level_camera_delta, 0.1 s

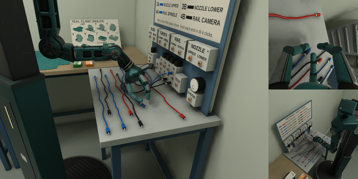R 56 395 700, 44 64 -63, -53 -38 -76, 27, tips 0 -22 153, 19 11 153, -19 11 153. Base. Camera 444, 1 46 89, 100 -2 0

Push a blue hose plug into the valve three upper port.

R496506498500500500501i501500500m500500500 B500500500
